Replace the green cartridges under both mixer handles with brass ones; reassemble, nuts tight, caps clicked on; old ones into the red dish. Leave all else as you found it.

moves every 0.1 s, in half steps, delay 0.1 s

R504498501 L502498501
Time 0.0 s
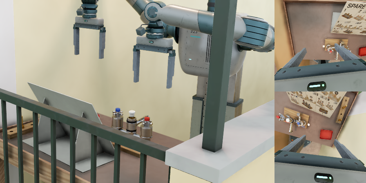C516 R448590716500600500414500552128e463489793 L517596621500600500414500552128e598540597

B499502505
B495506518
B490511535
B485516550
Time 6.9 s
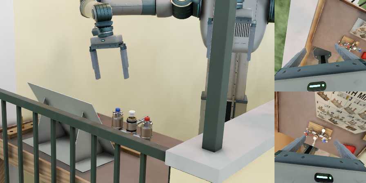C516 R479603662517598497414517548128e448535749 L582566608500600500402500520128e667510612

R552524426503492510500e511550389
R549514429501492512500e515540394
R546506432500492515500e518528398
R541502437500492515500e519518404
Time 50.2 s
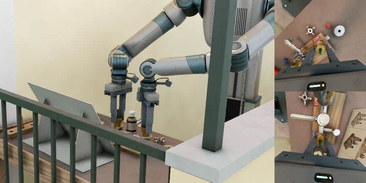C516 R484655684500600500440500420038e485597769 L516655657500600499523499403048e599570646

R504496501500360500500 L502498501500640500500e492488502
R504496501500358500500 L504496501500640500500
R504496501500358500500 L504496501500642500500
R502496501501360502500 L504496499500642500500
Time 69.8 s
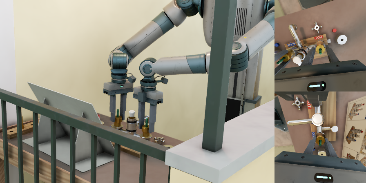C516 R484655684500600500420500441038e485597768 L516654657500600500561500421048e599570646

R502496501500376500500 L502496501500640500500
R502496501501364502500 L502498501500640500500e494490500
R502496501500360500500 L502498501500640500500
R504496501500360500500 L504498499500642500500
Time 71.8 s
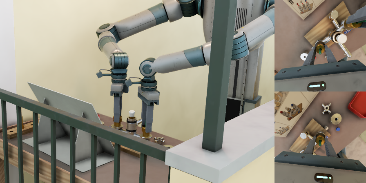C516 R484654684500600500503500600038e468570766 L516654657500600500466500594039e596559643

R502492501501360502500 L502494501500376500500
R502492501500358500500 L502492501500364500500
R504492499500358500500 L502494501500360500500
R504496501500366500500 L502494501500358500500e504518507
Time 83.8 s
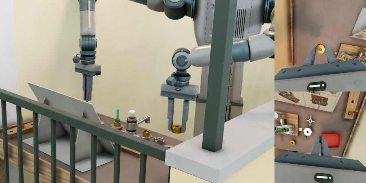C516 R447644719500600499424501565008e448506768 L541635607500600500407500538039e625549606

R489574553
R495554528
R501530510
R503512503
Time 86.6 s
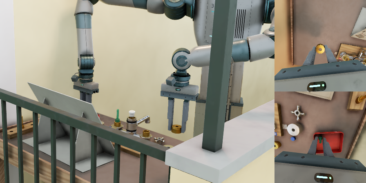C516 R444666727500600500424500565023e443520760 L541635607500600500407500538039e625549606

R504434501
R510410497500500500505
R525398479e524440543
R546402456e520454536
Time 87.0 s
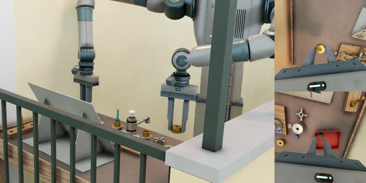C516 R445655726500600500424500565028e446513764 L541635607500600500407500538039e625549606

R565416433e511484518
R576434421e500506500
R582448413
R588460410
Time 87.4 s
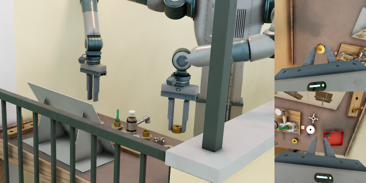C516 R455641715500600500424500565028e448507769 L542635607500600500407500538039e625549606

R589468408
R591476407
R591484407
R591494407
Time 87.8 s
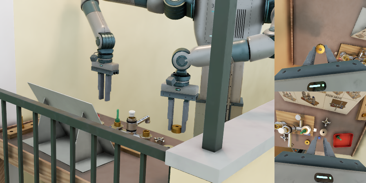C516 R470636699500600500424500565028e445515763 L541635607500600500407500538039e625549606

R581510418
R568524430
R544546457
R523560479
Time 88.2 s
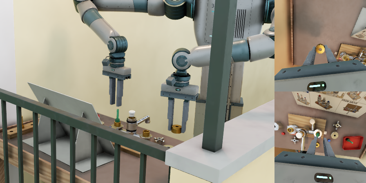C516 R483638685500600500424500565028e440529748 L541635607500600500407500538039e625549606

R508560498
R503550503
R502530501498500501500
R502516501
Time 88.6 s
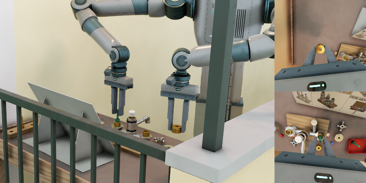C516 R484648684500600500424500565028e440537742 L541635607500600500407500538039e625549606

hold
hold
hold
R502496501500500500472
hold
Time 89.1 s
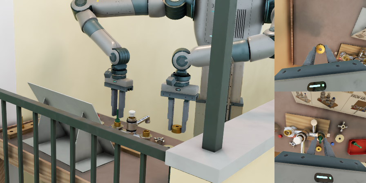C516 R484650684500600500424500565028e440538741 L541635607500600500407500538039e625549606

hold
R502498501
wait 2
R502488501
R502478501
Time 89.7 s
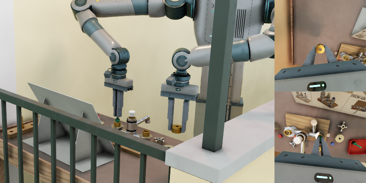C516 R484650684500600500424500565008e440538741 L541635607500600500407500538039e625549606

R503462503
R498446509
R483438529
R466454559
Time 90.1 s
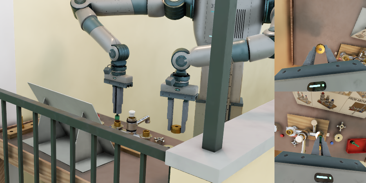C516 R484644684500600500424500565008e440535743 L541635607500600500407500538039e625549606

R444476584
R432488599e524416587
R427500607
R428506609
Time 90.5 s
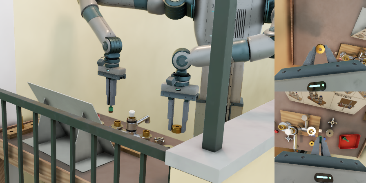C516 R474640698500600500424500565008e442522755 L541635607500600500407500538039e625549606

R428514611
R428520609
R427530607
R428538602
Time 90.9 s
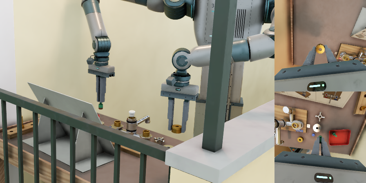C516 R462643716500600499424501565008e447509766 L541635607500600500407500538039e625549606

R436552594e501498504
R447562579e494522493
R467560553
R483548529
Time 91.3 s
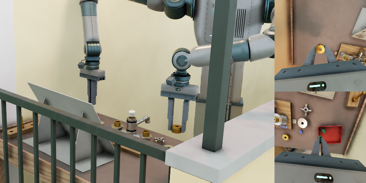C516 R451653731501600499424501565008e448507768 L541635607500600500407500538039e625549606

R495526512
R502510506
hold
hold
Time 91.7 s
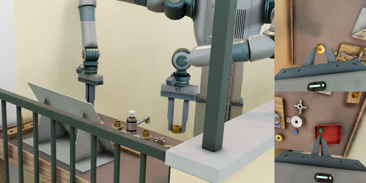C516 R449658734500600500424500565008e447511766 L541635607500600500407500538039e625549606

hold
hold
R502506499
R502516499
R504528501
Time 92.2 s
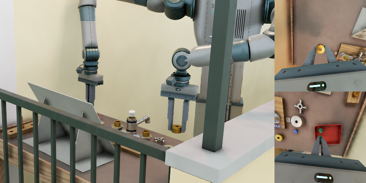C516 R449658734500600500424500565008e446511766 L541635607500600500407500538039e625549606

R504536501
R503534503
R502526501
R503516503
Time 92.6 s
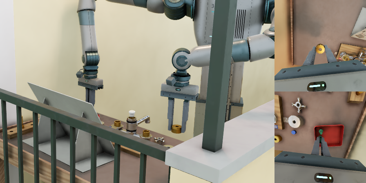C516 R449664733500600500424500565008e445516763 L541635607500600500407500538039e625549606

R502508501500500500515
R502502501
hold
hold
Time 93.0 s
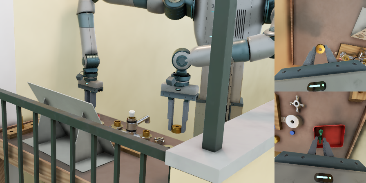C516 R449666734500600500424500565023e444518762 L541635607500600500407500538039e625549606

hold
hold
R504484501
R502466501
R500436500501504502500
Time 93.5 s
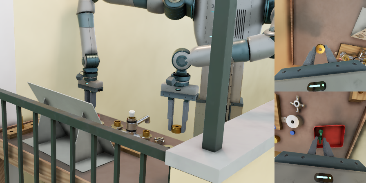C516 R449665733500600500424500565023e444518762 L541635607500600500407500538039e625549606

R491416498501510502505
R463416487500520500500
R431432475500528500500e511456509
R399456465500534500500e501486496
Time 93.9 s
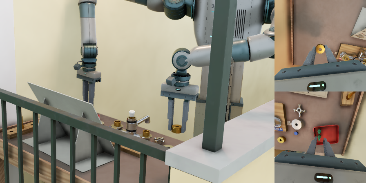C516 R445652732500600500429500570028e447508767 L542635607500600500407500538039e625549606

R383476459498536501500e493512489
R378492456498538501500e487532481
R376500457498538501500e483544476
R378504454498538501500e479560468
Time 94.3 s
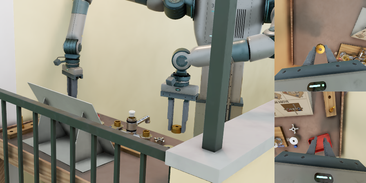C516 R428648726500600500443500582028e447507766 L541635607500600500407500538039e625549606

R378506456500538500500
R383508457500536500500
R390510461501536502500
R413508470501536502500
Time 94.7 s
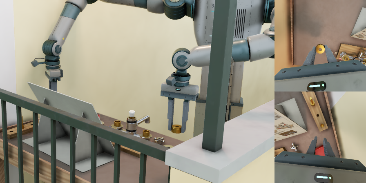C516 R407650718501600500463500593028e444517760 L541635607500600500407500538039e625549606

R438504477499536502500
R468500490499526502500
R487498497
hold
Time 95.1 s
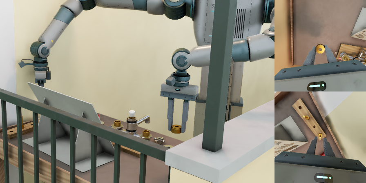C516 R394651714501600500483500599028e441524754 L541635607500600500407500538039e625549606

R501498502501500502500
hold
R502498501
hold
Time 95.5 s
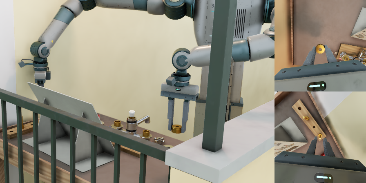C516 R393652714500600500484500599028e441525754 L541635607500600500407500538039e625549606

R504502501
R504512501
R504530501
R502548501
R502556501
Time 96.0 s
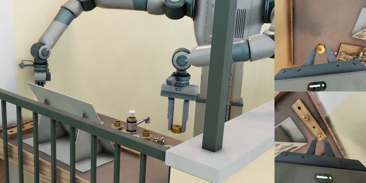C516 R393654714500600500483500599028e441526753 L541635607500600500407500538039e625549606

R502548501
R502532501
R502516501
hold
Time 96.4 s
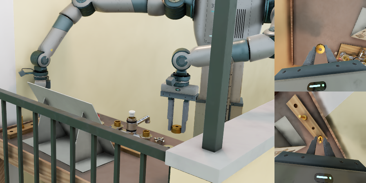C516 R393662714500600500484500599028e440532748 L541635607500600500407500538039e625549606

hold
hold
R502498501500500500472
hold
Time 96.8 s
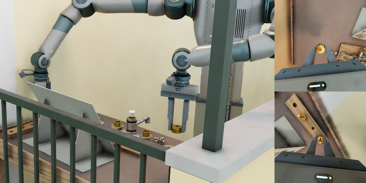C516 R393664714500600500483500599028e440532748 L541635607500600500407500538039e625549606

hold
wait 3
R502484501
R502468501
R510444499500496500500
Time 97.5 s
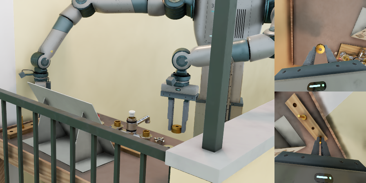C516 R393664714500600500483500599008e440532748 L541635607500600500407500538039e625549606

R526428495500490500500
R556422485500484500500
R588426474500478500500
R612440463500476500500
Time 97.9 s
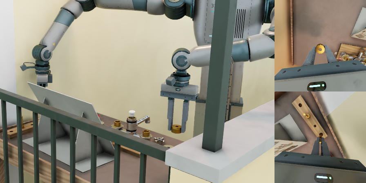C516 R395655713500600500480500598008e441524754 L541635607500600500407500538039e625549606

R624452460499474498500e513460532
R630464459499474498500e508478523
R632470460499474498500
R632476460499476498500
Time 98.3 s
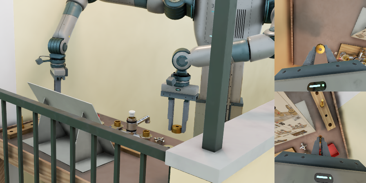C516 R414645707499600500466499594008e444516760 L542635607500600500407500538039e625549606

R632480460499476498500
R634482460499474498500
R634484458499474498500
R634488458500474500500
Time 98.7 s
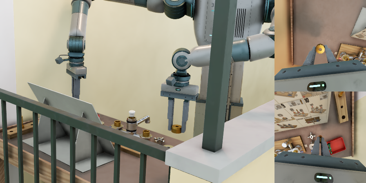C516 R438641699499600500451500587008e444514760 L541635607500600500407500538039e625549606

R634492458500474500500
R634496460500474500500
R634500460499474498500
R628506461499476498500
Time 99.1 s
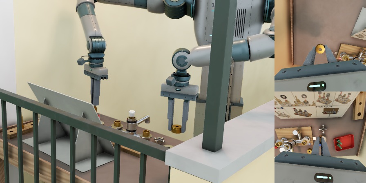C516 R461640691499600500438499579008e442519755 L541635607500600500407500538039e625549606

R619512464499476498500
R592520471499478498500
R560524484500482500500
R529518494500488500500
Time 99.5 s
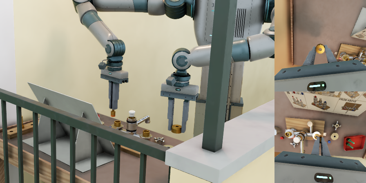C516 R481642685500600500427500569008e440531745 L541635607500600500407500538039e625549606

hold
hold
R504498501
hold
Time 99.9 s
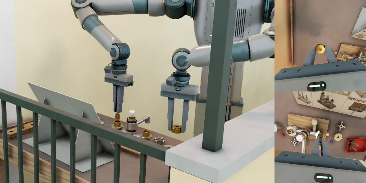C516 R484644684500600500424500565008e440535743 L541635607500600500407500538039e625549606

hold
hold
R502506501
R502514501
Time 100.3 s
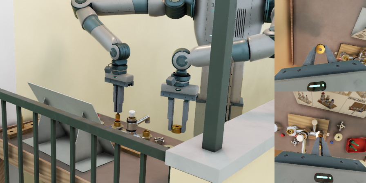C516 R485645684500600500424500565008e440535742 L541635607500600500407500538039e625549606

R502522501
R502524501
R501524502
R502524501
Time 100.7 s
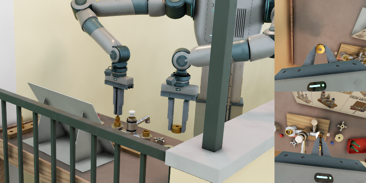C516 R485648684500600500424500565008e440537741 L541635607500600500407500538039e625549606

R502522501
hold
R502506501
R502502501
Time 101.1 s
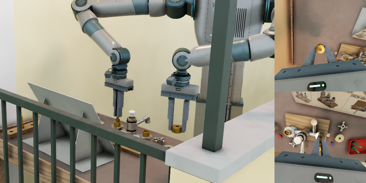C516 R484650684500600500424500565008e440538741 L542635607500600500407500538039e625549606

R502500501
hold
hold
R502500501498500501515
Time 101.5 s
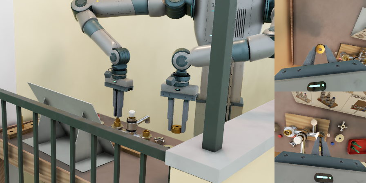C516 R484650684500600500424500565008e440538741 L541635607500600500407500538039e625549606

hold
hold
R503498503500500500500
R503496503
R503486503
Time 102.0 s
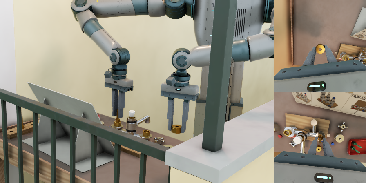C516 R484650684500600500424500565023e440538741 L541635607500600500407500538039e625549606

R502470501
R499440502
R489422507500504500500
R457434524500514500500
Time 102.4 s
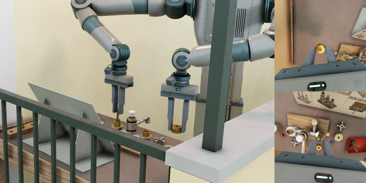C516 R484644684500600500424500565023e440536742 L541635607500600500407500538039e625549606

R424466541500526500500e510430566
R397496555500534500500
R388510559500538500503
R384514562500538500500
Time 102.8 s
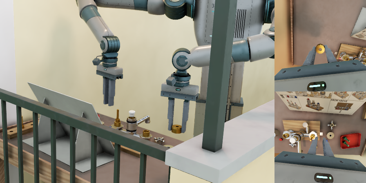C516 R471638690500600500435500576024e441524752 L541635607500600500407500538039e625549606

R384516562500538500500
R384516560501538502500
R384518560501538502500
R384518560501538502500
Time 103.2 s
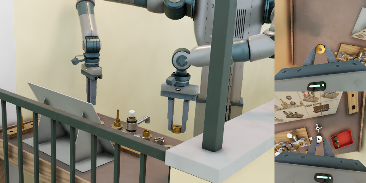C516 R451642701500600500453500588026e444514760 L541635607500600500407500538039e625549606

R384518562501538502500
R384516560499538502500e504500514
R383516559499538502500
R381514551499538502500
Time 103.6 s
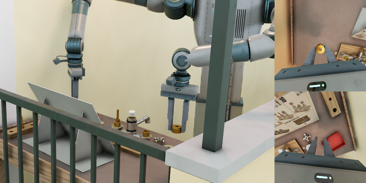C516 R431645711500600500474500597026e445511763 L541635607500600500407500538039e625549606

R378516539500538500500
R376514515500536500500
R375514490501534502500
R382512462501530502500
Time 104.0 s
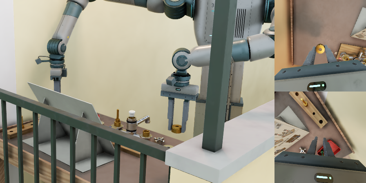C516 R409648716501600500497500600026e444515761 L541635607500600500407500538039e625549606

R390510439501524502500
R403506418501520502500
R411504408501516502500
R421502407501514502500
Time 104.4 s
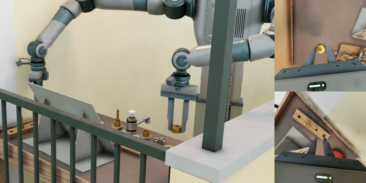C516 R390650706501600500511500599026e441527751 L541635607500600500407500538039e625549606

R429502416501512502500
R447502434
R465500454501506502500
R485498475
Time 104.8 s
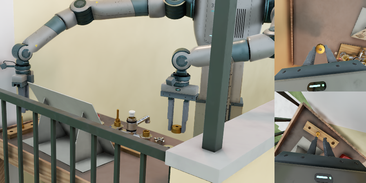C516 R378651692501600500517500598026e440540736 L541635607500600500407500538039e625549606

hold
hold
R502498501
hold
